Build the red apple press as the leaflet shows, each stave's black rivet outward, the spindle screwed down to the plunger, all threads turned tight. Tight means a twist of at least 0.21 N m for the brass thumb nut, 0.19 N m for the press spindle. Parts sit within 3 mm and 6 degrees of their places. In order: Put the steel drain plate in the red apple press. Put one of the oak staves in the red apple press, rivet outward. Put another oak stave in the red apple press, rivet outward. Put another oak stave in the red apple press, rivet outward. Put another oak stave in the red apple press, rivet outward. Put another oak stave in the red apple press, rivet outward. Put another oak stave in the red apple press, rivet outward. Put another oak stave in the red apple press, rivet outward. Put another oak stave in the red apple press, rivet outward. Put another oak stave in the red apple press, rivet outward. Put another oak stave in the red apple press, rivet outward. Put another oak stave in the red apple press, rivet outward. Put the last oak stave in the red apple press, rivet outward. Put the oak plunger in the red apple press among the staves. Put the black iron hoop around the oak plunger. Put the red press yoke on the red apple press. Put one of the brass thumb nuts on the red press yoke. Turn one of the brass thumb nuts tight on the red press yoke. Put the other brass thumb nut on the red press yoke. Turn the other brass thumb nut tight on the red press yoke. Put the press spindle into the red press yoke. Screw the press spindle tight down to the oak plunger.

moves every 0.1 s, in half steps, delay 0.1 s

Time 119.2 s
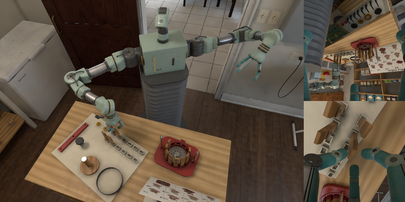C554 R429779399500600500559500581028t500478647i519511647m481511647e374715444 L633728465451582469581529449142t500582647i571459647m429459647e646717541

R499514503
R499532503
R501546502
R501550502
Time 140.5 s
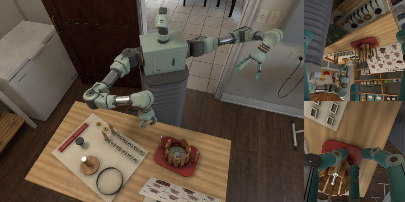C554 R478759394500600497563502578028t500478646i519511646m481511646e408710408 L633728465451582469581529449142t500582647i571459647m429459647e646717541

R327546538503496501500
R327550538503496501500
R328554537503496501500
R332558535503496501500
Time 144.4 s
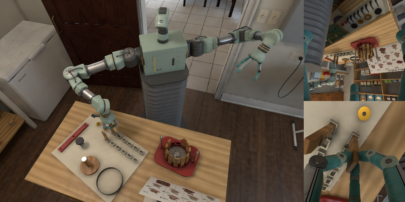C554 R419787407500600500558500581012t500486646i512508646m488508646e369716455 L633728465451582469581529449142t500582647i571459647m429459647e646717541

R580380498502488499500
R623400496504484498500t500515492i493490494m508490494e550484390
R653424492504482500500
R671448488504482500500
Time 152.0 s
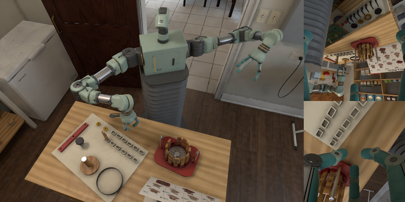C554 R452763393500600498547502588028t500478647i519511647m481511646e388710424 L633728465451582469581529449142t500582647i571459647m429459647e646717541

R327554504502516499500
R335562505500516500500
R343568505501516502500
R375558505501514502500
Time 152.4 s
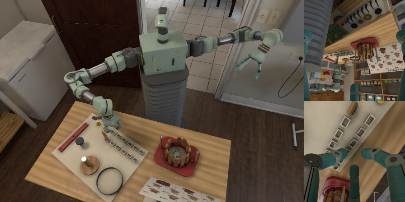C554 R425771393501600500554500584028t500478647i519511647m481511646e375713443 L633728465451582469581529449142t500582647i571459647m429459647e646717541

R420538505
R461518502
hold
hold
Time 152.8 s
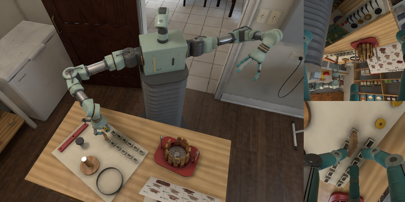C554 R409779393500600500559500581028t500478647i519511647m481511646e370714451 L632728465451582469581529449142t500582647i571459647m429459647e646717541

hold
hold
hold
hold
R501498502
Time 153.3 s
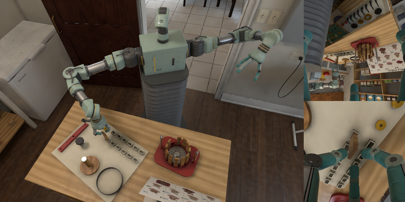C554 R409779393500600500559500581028t500478647i519511647m481511646e370714452 L633728465451582469581529449142t500582647i571459647m429459647e646717541

hold
hold
hold
hold
R501514502
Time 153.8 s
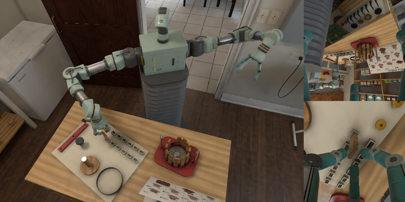C554 R409779393500600500559500581028t500478647i519511647m481511646e370714452 L633728465451582469581529449142t500582647i571459647m429459647e646717541

R499530503
R499544503499498498500
R499546503
R499534503
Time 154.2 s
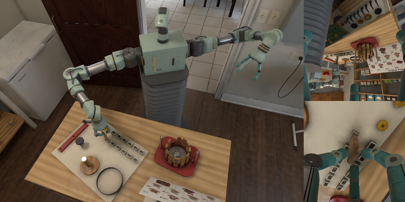C554 R409784393500600500559500581028t500478647i519511647m481511646e371715451 L633728465451582469581529449142t500582647i571459647m429459647e646717541

R499520503
R499508503500500500500
Rt500504500i496498500m503498500
Rt500505500m504498500
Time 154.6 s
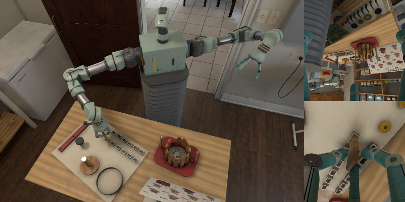C554 R409788393500600500558500581027t500478647i519511647m481511646e371716451 L633728465451582469581529449142t500582647i571459647m429459647e646717541

Rt500505500i495497500
Rt500505500i495497500m504498500
Rt500505500i495497500m504498500
Rt500505500i495497500m504498500
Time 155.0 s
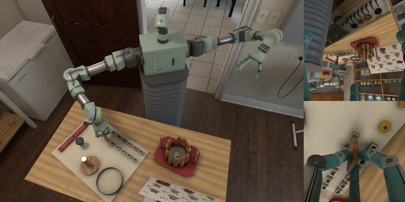C554 R409788393500600500558500581016t500484647i514508647m485509646e371716451 L633728465451582469581529449142t500582647i571459647m429459647e646717541

Rt500502499i498499499m501499499
Rt500507496i492495494m507495495
Rt500511494i486491491m513492492
Rm512492493
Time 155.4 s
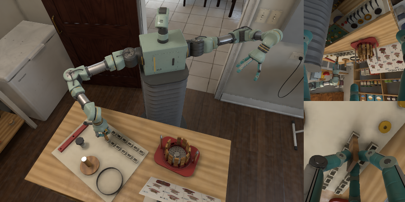C554 R409788393500600500558500581012t500486647i511508646m488508645e371716451 L633728465451582469581529449142t500582647i571459647m429459647e646717541

Ri488489492m507494496
Rt500512494i490488492m501495498
Rm500495499
hold
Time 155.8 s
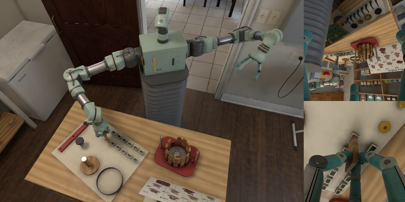C554 R409788393500600500558500581008t500486647i509508646m494507643e371716451 L633728465451582469581529449142t500582647i571459647m429459647e646717541

Ri491487492m500494499
Ri495489495
hold
R499490503t500513493m500494499
R499456503
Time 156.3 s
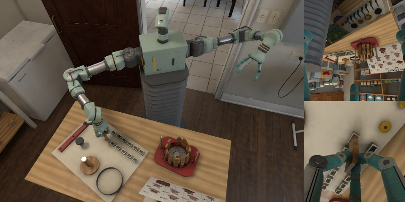C554 R409788393500600500558500581006t500486647i507507644m493506643e371716451 L633728465451582469581529449142t500582647i571459647m429459647e646717541

R506418504500496500500
R537386511500488500500t500514492i496488495m499493499
R574374519500476500500
R617386528500468500500t500516491i495487494m500492498e526474444 Le502500499
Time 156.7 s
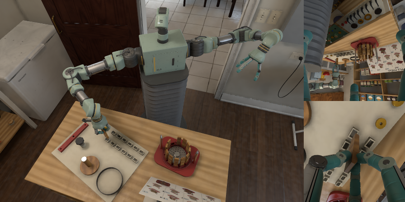C554 R412776394500600500556500583006t500485646i507506644m493506643e370714451 L632728465451582469581529449142t500582647i571459647m429459647e646717541

R645406534500464500500t500517491i493486493m502491498e537472423
R663430539500464500500t500518490i492485491m503490496
R671444542500464500500t500517491i492485492m503490497
R675456540499464498500m502490497
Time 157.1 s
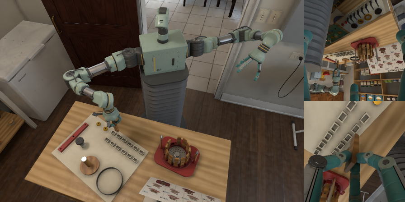C554 R434762398500600499539501592006t500485646i507506644m493505643e375710442 L633728465451582469581529449142t500582647i571459647m429459647e646716541

R678464538499464498500i493485492
R680470533499464498500
R682478527499464498500t500518490m501491497
R683486522499464498500t500514493i498490496m496494500
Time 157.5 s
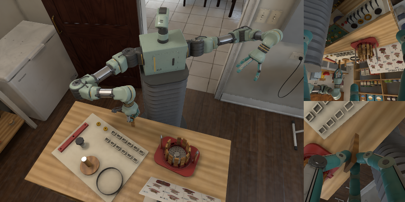C554 R462757404500600499521501598006t500485647i507505644m493505644e390707422 L633728465451582469581529449142t500582647i571459647m429459647e646716541

R684494515499464498500
R683506504497464499500i497489496m497493500
R682514491497464499500t500516492m498493499
R676528472497464499500
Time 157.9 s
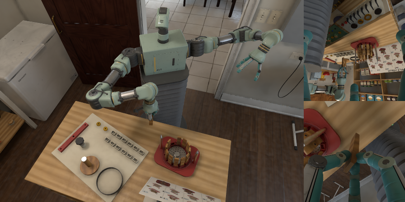C554 R490756405501600498502502600007t500485647i507506644m492505644e417706404 L633728465451582469581529449142t500582647i571459647m429459647e646716541

R664540451499464498500t500517491i495488495m501492498
R631556418499464498500t501518489i494486493m502490496
R594570390497464499500t501519489m503490496
R557582382497468499500m502490496
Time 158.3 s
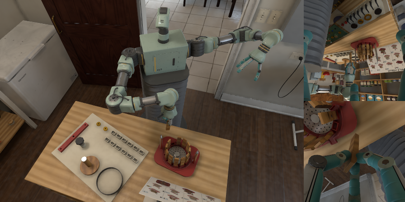C554 R516763397501600498482502598006t500485647i507505645m492505644e443707396 L633728465451582469581529449142t500582647i571459647m429459647e646716541

R530584395497472499500i494486493
R511562429
R501536462m501490497
hold
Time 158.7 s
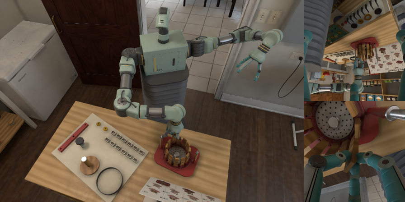C554 R522775382501600498469502595006t500485646i507505645m492505644e451713395 L633728465451582469581529449142t500582647i571459647m429459647e646716541

Rt500514493i498490497m498494500
R496498500497500499500
Rm498494499
Rt500516492m498493499
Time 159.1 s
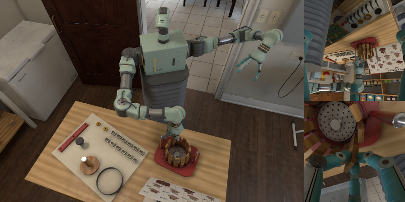C554 R522775381501600497468503595007t500485647i507505645m492505644e451714395 L633728465451582469581529449142t500582647i571459647m429459647e646716542

R494498501499500498500
R489504505503498492500
R487508509505494488500
R487510509505494488500
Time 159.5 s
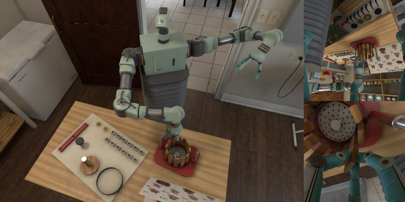C554 R521776380503600497468504595007t500485647i507505645m492505644e450714395 L633728465451582469581529449142t500582647i571459647m429459647e646716541

R489510505
R493508504
R497508504
R499506503
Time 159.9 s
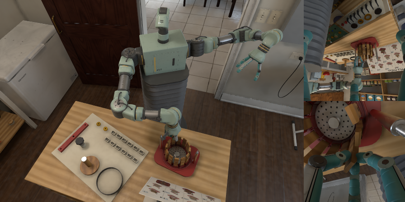C554 R520778381507600499466503594007t500485647i507505645m492505644e447717396 L633728465451582469581529449142t500582647i571459647m429459647e646716541

R499506503
R496504502
R496506502
R496514502i497489496m500493498
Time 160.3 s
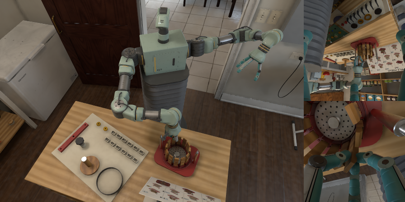C554 R520779381507600499466503594007t500485647i507505645m492505644e447718396 L633728465451582469581529449142t500582647i571459647m429459647e646716541

R496522502t500517491i496488495m501491497
R496532502t500518490i495487493m503490496
R497542504t500519489i494486493
R499542503t500516492i487491491m512493492
